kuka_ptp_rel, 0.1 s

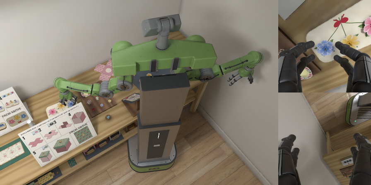R joints 90 -17 94 41 106 164 -74, 78 -608 253, 0 -1 -100, 0 100 -1, 126, tips 18 -74 147, 18 74 147, -18 74 147, -18 -74 147. L joints 81 0 37 70 130 135 -51, 151 625 73, 0 0 -100, 18 98 0, 46, tips 18 31 146, 18 -31 146, -18 -31 147, -18 31 146. Torso joints 770. Base. Camera -792 218 1602, 54 -7 -84, -12 -99 0

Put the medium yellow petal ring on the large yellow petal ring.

L: PTP_REL {A1 -2.27, A2 -2.22, A3 1.30, A4 1.87, A5 -1.36, A6 1.83, A7 1.45}
L: GRIP(56.6)
